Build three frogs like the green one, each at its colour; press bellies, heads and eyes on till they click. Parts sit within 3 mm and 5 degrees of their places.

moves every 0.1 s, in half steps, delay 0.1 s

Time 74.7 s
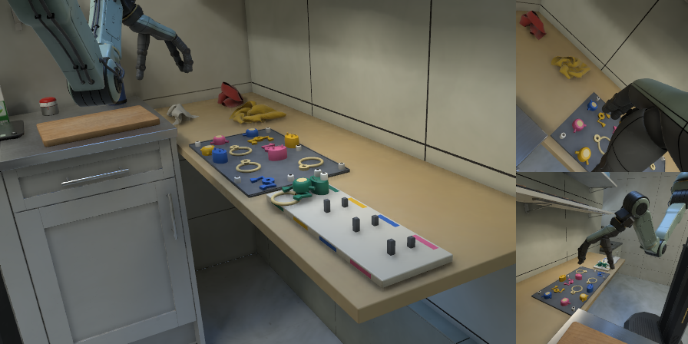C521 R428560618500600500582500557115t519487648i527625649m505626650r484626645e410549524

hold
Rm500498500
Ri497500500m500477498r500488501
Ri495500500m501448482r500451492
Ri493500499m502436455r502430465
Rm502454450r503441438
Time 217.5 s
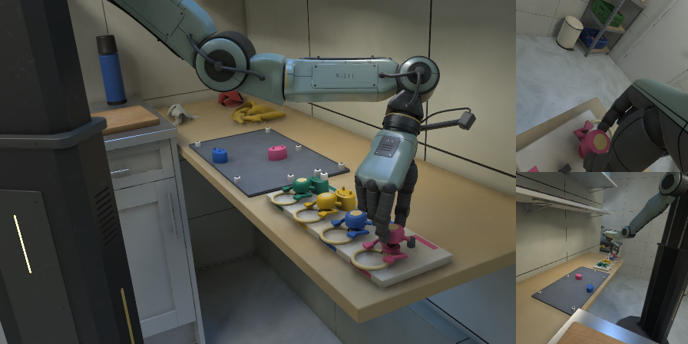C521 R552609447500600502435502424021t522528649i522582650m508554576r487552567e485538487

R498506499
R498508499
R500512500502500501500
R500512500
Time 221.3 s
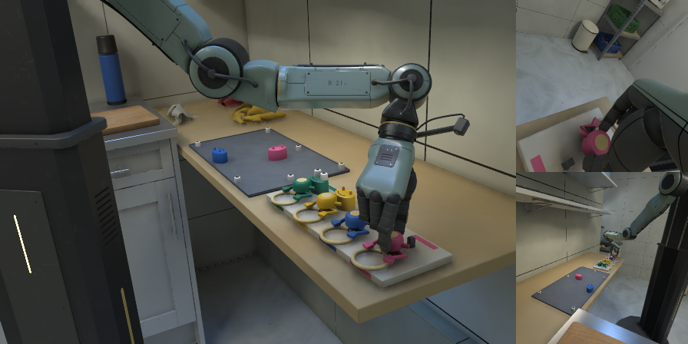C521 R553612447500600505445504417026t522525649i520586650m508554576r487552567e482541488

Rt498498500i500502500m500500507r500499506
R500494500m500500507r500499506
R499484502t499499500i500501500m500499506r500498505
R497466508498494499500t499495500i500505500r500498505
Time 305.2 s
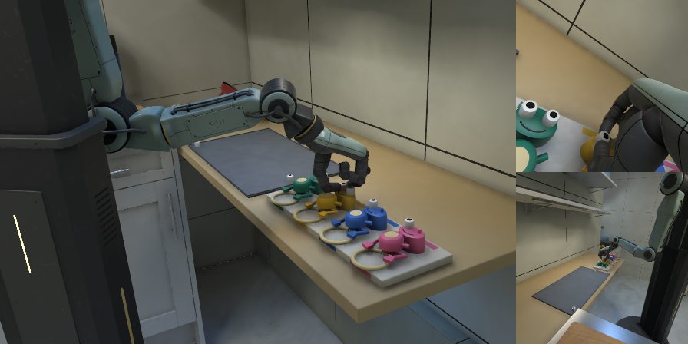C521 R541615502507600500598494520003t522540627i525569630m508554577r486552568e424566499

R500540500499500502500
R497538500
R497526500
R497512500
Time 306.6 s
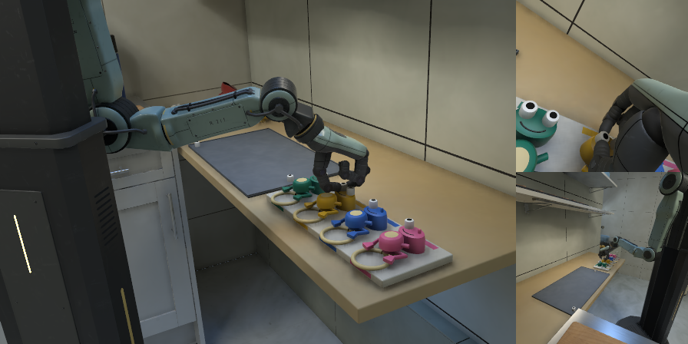C521 R541614502506600499598495519002t522540628i525569631m508554576r486552567e424566499

R500494500t504524486i505476483
hold
hold
R500498500t503519490i504481488
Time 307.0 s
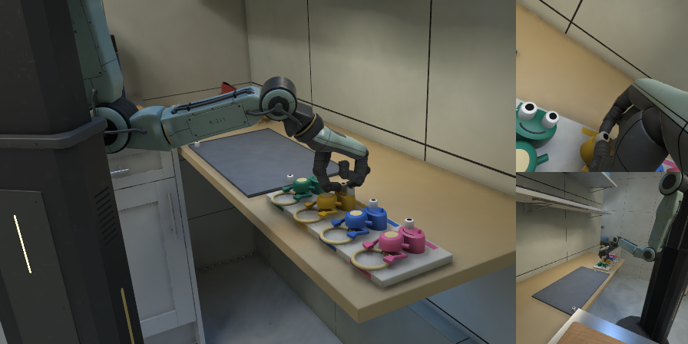C521 R541614502505600499598495518002t521540628i525569631m508554576r486552567e423566499

R500502500t501507497i501493496
Rt500499500i501500500
Ri500501500
Rt500499500i500501500
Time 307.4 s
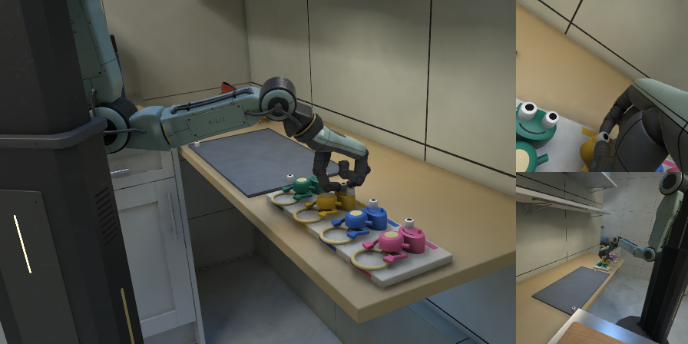C521 R541614502506600499598494518003t521540628i524569631m508554576r486552567e423566499

Rt500499500i500501500
Rt500497500i499503500
Rt501494500i499508499m500499504r500499503
Rm500500507r500499506
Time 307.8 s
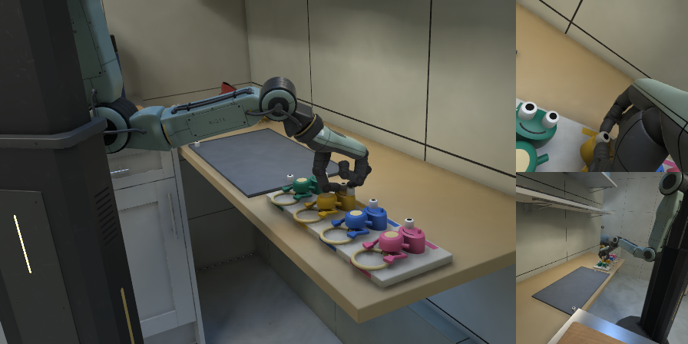C521 R541614502506600499598495518008t521536628i524573631m508554576r486552567e423566499

Rt501498501i500504500m500500507r500499507
R500496500m500500507r500499507
R500486500i500499500m500499506r500499506
R497476508m500499506r500498505
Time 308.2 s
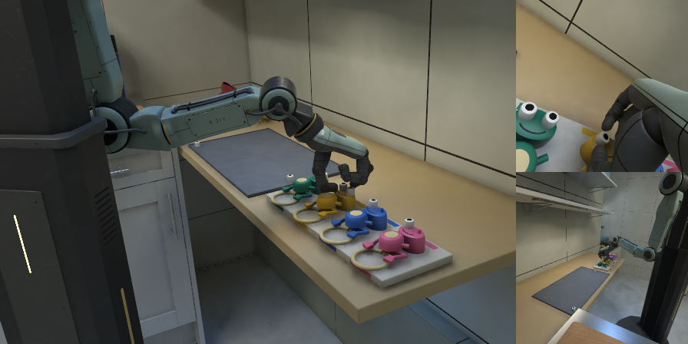C521 R541614502506600499598495518014t522533629i524579631m508553584r486550575e423566499

R489466519500498500500t500501500r500499503
R476472540500492503500
R463486565499486504500
R455496581499484504500
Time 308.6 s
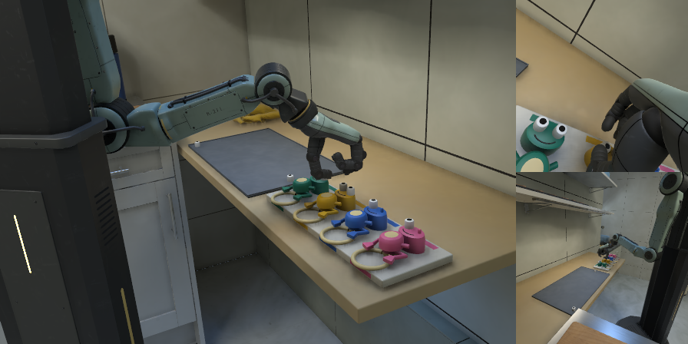C521 R537608509505600499597495522012t522534629i523578631m508552590r486548580e422567499

R450500590502484504500
R448500593502482504500
R446502592501482506500
R449506592501482506500
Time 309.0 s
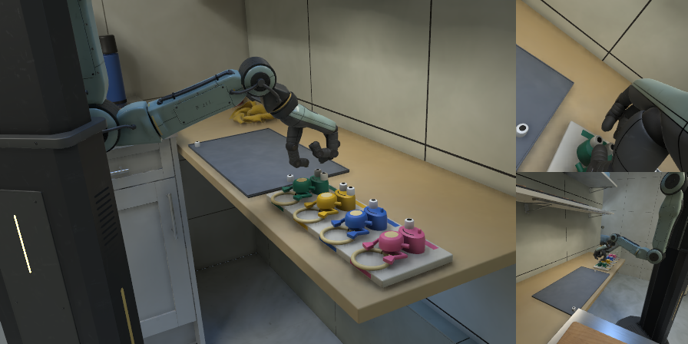C521 R527607526502600499594498533012t522534629i523578631m508552590r486549580e415567500

R452518588501482506500
R459532574502486504500
R471550551500490503500
R483552527500494503500
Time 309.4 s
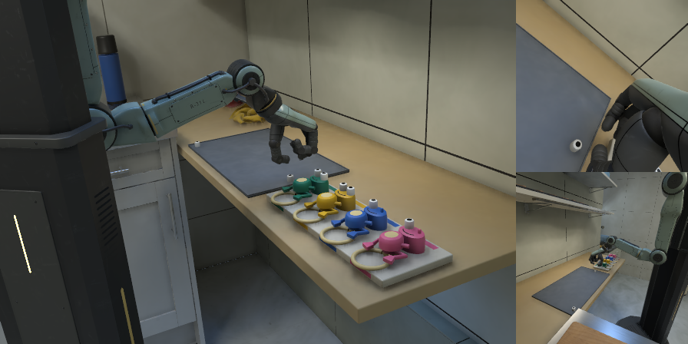C521 R516613546499600499589501545012t522534629i523578631m508552590r486549580e412567499

R495536511
R499518502
R500506500
hold
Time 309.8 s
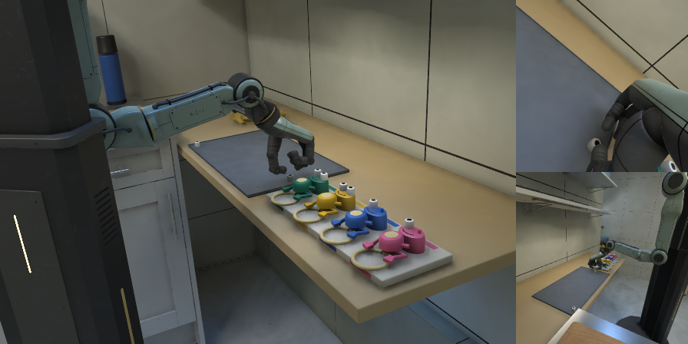C521 R514619549498600499588502547012t522534629i523578631m508552590r486549580e412567498

hold
R498510499
R497522498501500498500
R497524498
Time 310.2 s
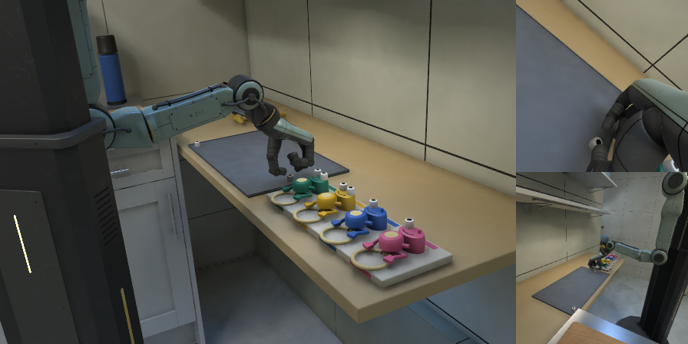C521 R514620549498600499588502547012t522534629i523578631m508552590r486549580e411567498

R500518500t500501500i500498500
R502512501t500505500i500495500
R500506500
Ri501495500
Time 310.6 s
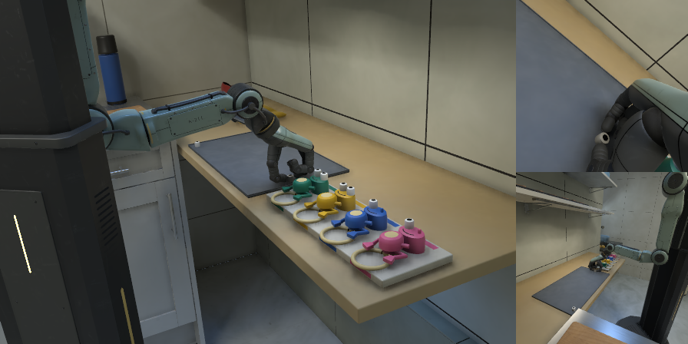C521 R514625548499600499588501547008t522537629i524575631m508552590r486549580e411567498

R500500500i501495500
Rt500501500i501495500
Rt500499499i500499499m500500499
Rt501503497i501497497m500500497r500500497
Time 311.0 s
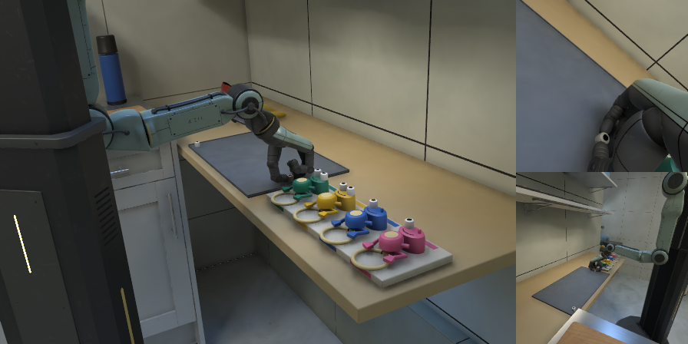C521 R514625548499600499588501547004t522538629i524571631m508552590r486549580e411567498

Rt501507496i501494496m500499496r500500496
Rm500500496
R501494498t501508497i501492497m500500496r500500497
R502484497t501508498m500500496r500500497
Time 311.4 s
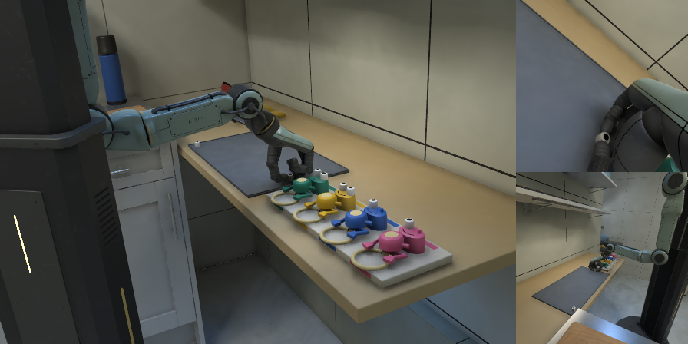C521 R514625548499600499588501547002t522539627i525570630m508552586r486549576e411567498

R508464486500498500500m500500496r500500497
R517446470m500500496r500501497
R528436447500496500500i501492496m500500496r500501497
R538438429501496498500
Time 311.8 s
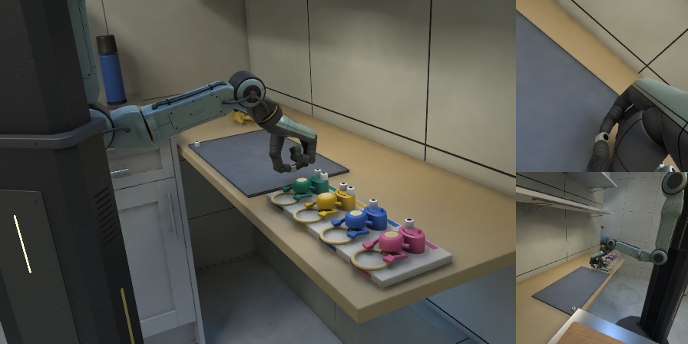C521 R517615543499600500588501548002t523540628i524570630m508552580r486549572e411567498

R545452417501496498500m500501497r500501497
R547470413498494499500
R548486412498494499500
R548496412500494497500m500501499r500501498
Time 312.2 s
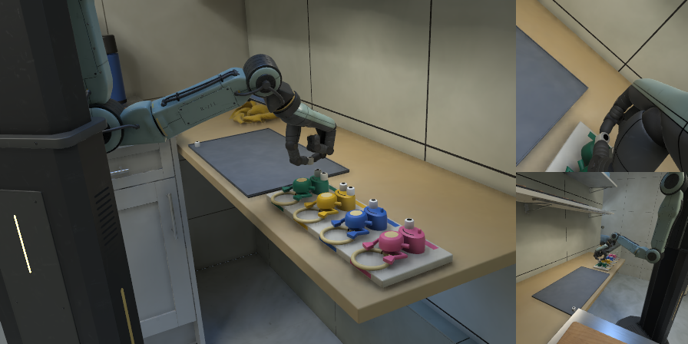C521 R527606525501600500586499552003t522540628i524570630m508553577r486550569e418567500

R548500412501494498500
R548500412501496498500
R547500411498496499500
R546500412498496499500
